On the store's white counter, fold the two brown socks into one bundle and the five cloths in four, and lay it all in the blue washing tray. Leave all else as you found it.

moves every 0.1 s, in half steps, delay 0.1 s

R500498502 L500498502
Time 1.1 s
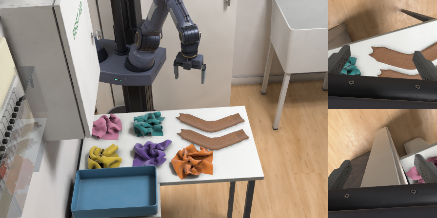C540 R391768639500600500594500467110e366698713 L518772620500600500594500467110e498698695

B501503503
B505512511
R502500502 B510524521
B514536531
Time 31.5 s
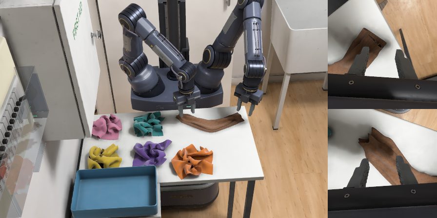C540 R514803598500600500593500537046e461697632 L578799593490600500584508447046e585697659

R496500504500538500500 L528492505504462506500
R496502504500538500500 L528494505504462504500
R496502504500536500500 L528494505504464504500
R494502504500536500500 L526492505506466504500
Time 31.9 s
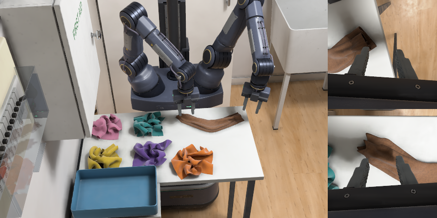C540 R513803599500600500600500509046e462697634 L584798594486599499595513473046e586697660

R496502504500534500500 L524492505506466504500
R496502504500532500500 L524492503506468502500
R496502502500532500496 L522492503504470502496
R496502502498530500500 L522494503504470502500
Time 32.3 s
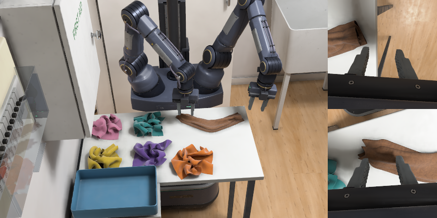C540 R513804599500600500599500483046e464696636 L590796594483599500599516499046e586697660

R498504504498528500500 L520494503504472500500
R498510502500526500500 L518494503506474500500
R498514502500526500500 L516492503504476500500
R498518502500522500500 L514494502504480500500
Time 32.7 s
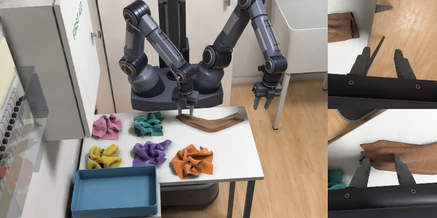C540 R512805599500600500593500462042e466696637 L595795594483598499596517520042e586698660

R500518502500516500500 L510494502502484500500
R498516500500508500500 L506496502502490500500
R498512502 L502496502500494500500
R498508502 L500498502
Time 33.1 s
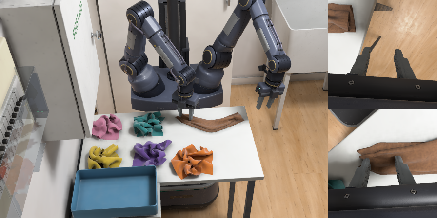C540 R512809599500600500587500451042e469697636 L598794595482598499593517532042e586698659

R498506502 L500498502500498498500
hold
L498498502500500500500
hold
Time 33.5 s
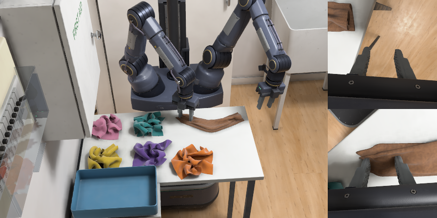C540 R512810599500600500587500451042e469697636 L598794595483599499593516534042e586698660

hold
R498502502500500500490
hold
hold
hold
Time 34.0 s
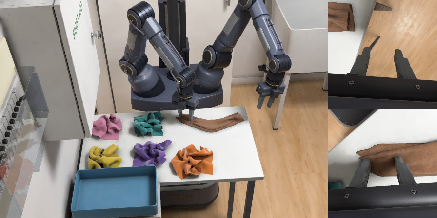C540 R512810599500600500587500451040e469697636 L598794595483598499593517533042e586698660

R498500502500500500497
hold
hold
hold
R498502502500500500490
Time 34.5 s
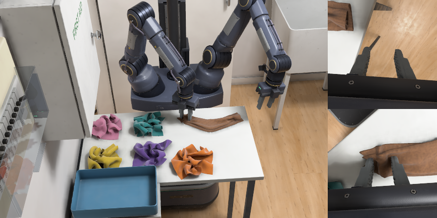C540 R512810599500600500587500451029e469697636 L598794595483598499593517533042e586698660

R498502502500500500490
hold
hold
R496502502500500500490
R496502502500500500490
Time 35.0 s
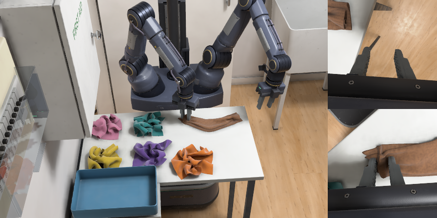C540 R513810599500600500587500451020e470697636 L598794595483598499593517533042e586698660

R498502502500500500495
R498502502500500500495
hold
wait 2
R498502502500500500490
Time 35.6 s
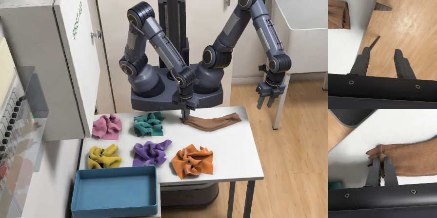C540 R512810599500600500587500451006e469697636 L598794595483598499593517533042e586698660

hold
hold
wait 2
R500488500500496502500
R504472498500494506500
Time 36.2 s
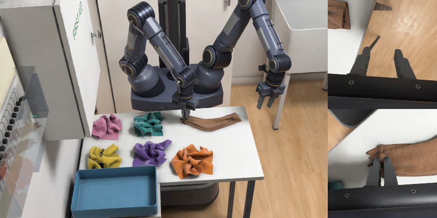C540 R512810599500600500587500451005e469697636 L598794595483598499593517533042e586698660

R510464496500494510500
R512464496500492510500
R516464495500490510500
R520466491500488510500
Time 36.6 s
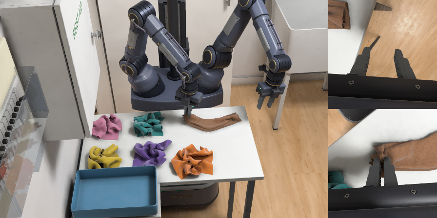C540 R515803598493600500590506456005e470697638 L598794595483598499593517533042e586698660

R526470489502486510500
R530474487502486510500
R533480485502486508500
R532484487502484508500
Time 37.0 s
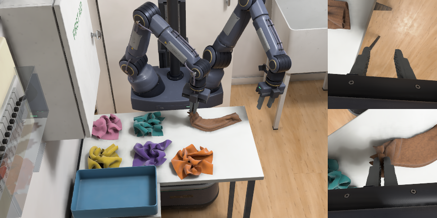C540 R521797595486599500593513465005e475699637 L598794595483598499593517533042e586698660

R532494487502484508500
R534500489502484510500
R534506489502484510500
R534508489504484508500
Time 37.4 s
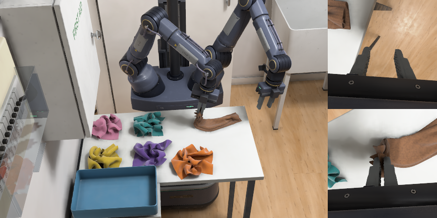C540 R529796592479598499595520476005e483703634 L598794595483598499593517533042e586698660

R532510491504484508500
R530514493504486510500
R530522495502486510500
R530530495504486512500
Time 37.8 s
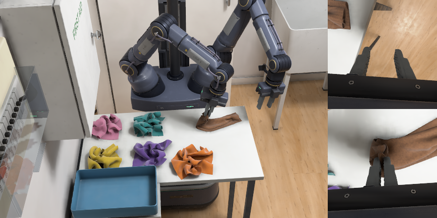C540 R536799590472596500595528487005e492709630 L598794595483598499593517533042e586698660

R528534497504488512500
R522532497502490510500
R510518498
R502506502500498502500
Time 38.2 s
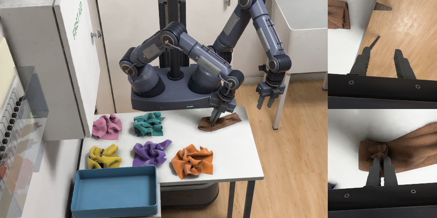C540 R542806588464593499593536495005e502717628 L598794595483598499593517533042e586698660

hold
hold
hold
R500498500500500494510
R504496500500500488516
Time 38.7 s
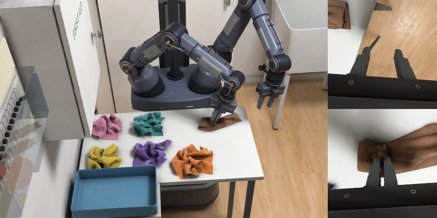C540 R542806589464593499593536495005e503718627 L598794595483598499593517533042e586698660

R504496502501500484500
R504496504501500484525
R504496502500500486500
R504498502500500488500
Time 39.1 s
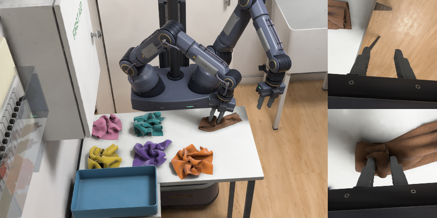C540 R543806589474596499596526495030e499715627 L598794595483598499593517533042e586698660

R502498502500500492500
hold
hold
hold
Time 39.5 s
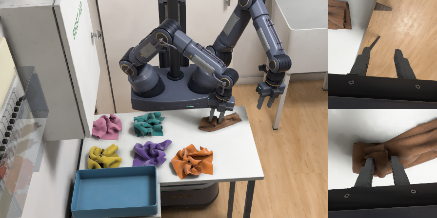C540 R544805589479598500598521496030e497714627 L598794595483598499593517533042e586698660

R496488502500500496500
R492478502500500494500 L496498502
R488470500500500490500
R488468502500500490506 L494498502
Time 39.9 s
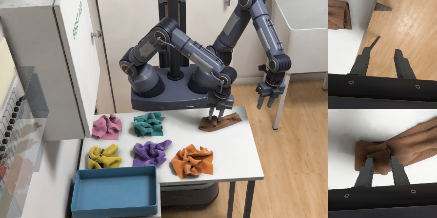C540 R543803589482598500598518496030e495712627 L598794595483598499593517533042e586698660

R486470502500500490500
R484472501500500490510 L494498502
R474474501500498492500 L490500502
R462476501500494494507 L486500504500498498500
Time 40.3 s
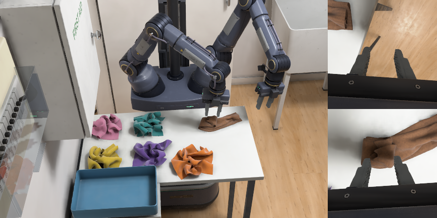C540 R540797588490599500599510496040e487707628 L597794595483598499593517534042e586697660

R446480498500492494500 L480500507500498496500
R432482498500490494507 L474502509500498496500
R422482497500486496500 L468504509500498496500
R416482497502484496508 L464504509500498494500
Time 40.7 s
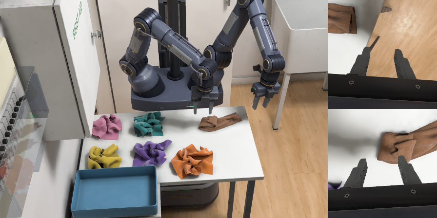C540 R528792588494600499600506503054e476702630 L592795596485599499593514535042e585697661

R414484495502484496500 L464504509500498494500
R412484495500484496508 L464506509500498494494
R420486497500484494500 L464506507500498494500
R424488497500484494508 L464506505500498494500
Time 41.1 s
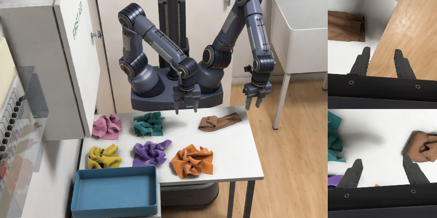C540 R510789587498600500599502515070e460697633 L585797597489599500593510536042e584696663

R430490498500486492500 L466508503500498494500
R436492500500488490509 L466510501500500494500
R438492500500488488500 L464512501500500494500
R440492500500486488508 L464512501500500494500
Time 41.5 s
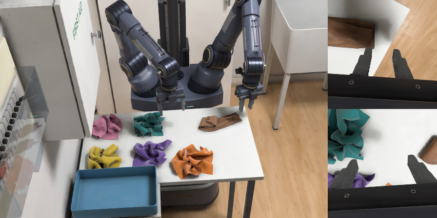C540 R496787586505600500597495525087e447695638 L578799597494600500593506537036e584696663

R442492498498486488500 L464514501500500494500
R446494498498488488505 L468514501500500494500
R454494500498490490500 L472512501500500496500
R462496501498492492500 L476510501500502496500
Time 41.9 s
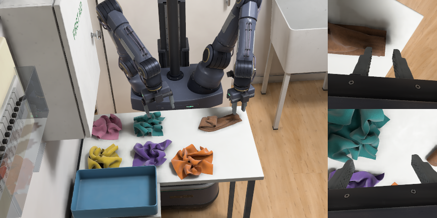C540 R484786585514599500593487534100e437695643 L571802597499600500593501537036e584697659

R480496501500496494500 L486504502
R492498500
hold
hold
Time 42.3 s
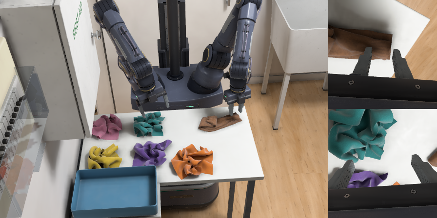C540 R480786585518598501591483537100e433695646 L568803597500600500593500537036e584697657

hold
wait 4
L496510498500498500500
L494520494500496500496
R502500502 L494524494
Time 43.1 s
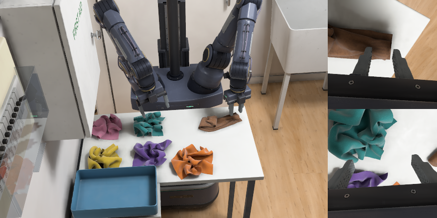C540 R480786585518598501591483537100e433695646 L568804597500600500593500537036e584697656

L494522494
R500498504 L496518498498500500504
L498514500498500500509
L500510502
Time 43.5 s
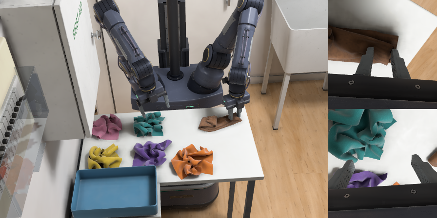C540 R481786585518598501591483537100e434695646 L567809595500600500592500538030e584698651

L500508502
hold
hold
hold
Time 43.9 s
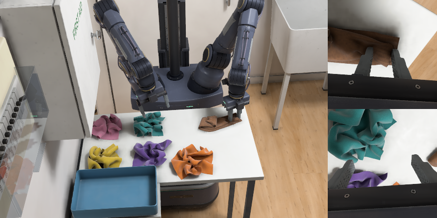C540 R480786585518598501591483537100e433695646 L567810595500600499592501538032e584698650

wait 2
L500502504502500498490
L500502504502500498490
L500502502500500500490
hold
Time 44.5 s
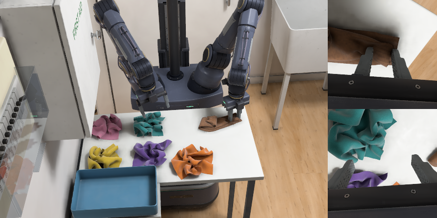C540 R480786585518598501591483537100e434695646 L567810595500600500592500538032e584698650

hold
hold
hold
hold
L500504504500500498490
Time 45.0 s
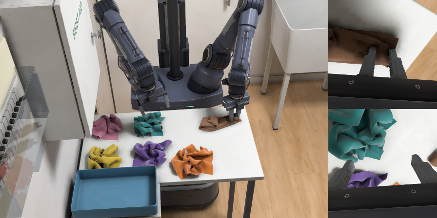C540 R480786585518598501591483537100e433695646 L567810595500600499592501538022e584698650

L500504504500500498490
L502502504502500500490
hold
L502504502500500500504
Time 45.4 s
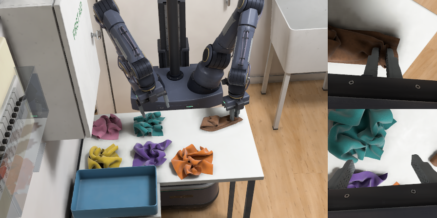C540 R480786585518598501591483537100e433695646 L567810595500600500592501539012e584698650

hold
L502502504500500498494
L500502504502500498492
L500502502502500500492
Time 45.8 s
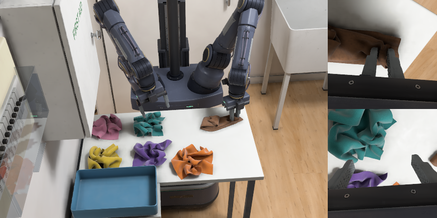C540 R480786585518598501591483537100e434695646 L567810595500600499592500539016e584698650

L500502502500500500492
L502504504500500500495
Le508504496
hold
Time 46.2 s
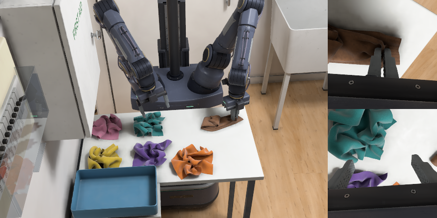C540 R480786585518598501591483537100e433695646 L567810595499600500592501539004e584698650

hold
hold
hold
L498488502500500492500
L494472502500502486500
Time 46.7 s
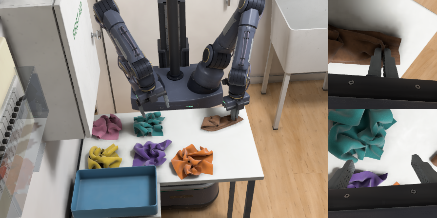C540 R480786585518598501591483537100e434695646 L567810595500600500592500538004e585699650

L490462500501506484500
L486460498501506482500
L480462495503506480500
L474466491503508478500
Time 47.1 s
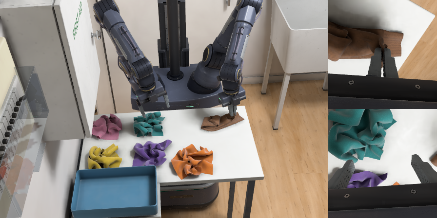C540 R481786585518598501591483537100e433695646 L564802594513599500593488535004e583698652

L468470491503512478500
L464472491503512478500
L466474493505512480500
L472478491505510482500
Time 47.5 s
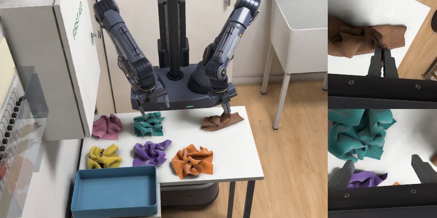C540 R480786585518598501591483537100e433695646 L558796592528596500592473527004e580698647

L484490495
L494496500500502496500
hold
hold
